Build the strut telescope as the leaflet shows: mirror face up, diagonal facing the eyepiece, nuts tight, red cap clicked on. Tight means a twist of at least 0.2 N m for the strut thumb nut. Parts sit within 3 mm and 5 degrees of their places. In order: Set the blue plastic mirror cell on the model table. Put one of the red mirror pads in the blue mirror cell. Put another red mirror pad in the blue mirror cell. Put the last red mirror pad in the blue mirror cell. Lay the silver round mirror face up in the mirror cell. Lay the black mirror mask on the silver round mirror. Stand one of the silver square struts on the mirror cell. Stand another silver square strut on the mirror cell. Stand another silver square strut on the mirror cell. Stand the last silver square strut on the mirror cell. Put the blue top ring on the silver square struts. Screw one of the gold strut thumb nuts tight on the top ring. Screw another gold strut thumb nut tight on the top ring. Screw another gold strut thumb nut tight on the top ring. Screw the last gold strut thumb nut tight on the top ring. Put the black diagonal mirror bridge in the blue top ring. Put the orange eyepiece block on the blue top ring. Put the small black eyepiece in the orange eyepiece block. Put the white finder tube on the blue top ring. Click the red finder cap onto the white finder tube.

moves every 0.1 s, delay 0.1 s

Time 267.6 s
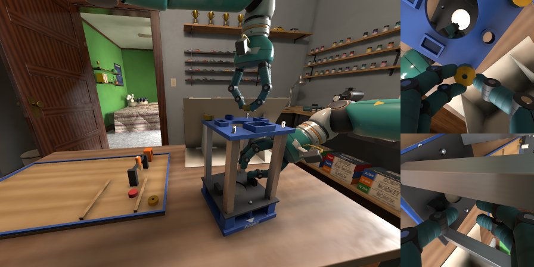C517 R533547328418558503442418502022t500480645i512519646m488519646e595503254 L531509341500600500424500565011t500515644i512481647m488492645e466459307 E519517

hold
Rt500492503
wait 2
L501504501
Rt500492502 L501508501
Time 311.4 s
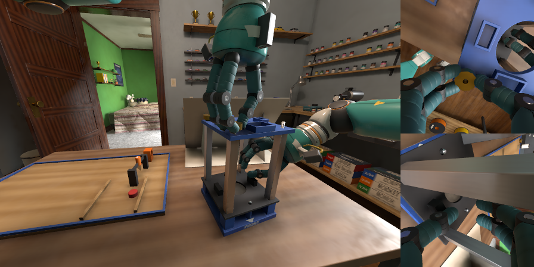C517 R533547328418558503442418502022t500480645i512519646m488519646e595503254 L515513305499600499587501549014t500516644i512485646m488485646e441460311 E519517

L500501500500559500500
L500501499500558500500e500502501
Rt500492502 L500501499500559500500
L500501500500559500500
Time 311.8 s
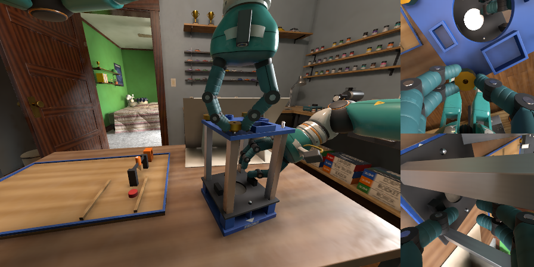C517 R533547328419558503442418502021t500481645i512519646m488519646e595503254 L515513305499600499593500464014t500516644i512485646m488485646e441462311 E519517

L500501500500558499500
L499501500500558499500
L499501500500558500500
L499501500500559500500
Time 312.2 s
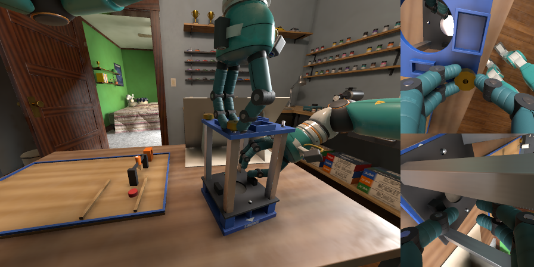C517 R531546327419558504442419503021t500481645i512519646m488519646e593503251 L513512303500600500530500405014t500516644i512485646m488485646e439463311 E519517

L499501500499559500500
L499501500499558501500
L499501501500558501500
L499501501500559500500t500479490i500519492m500518493
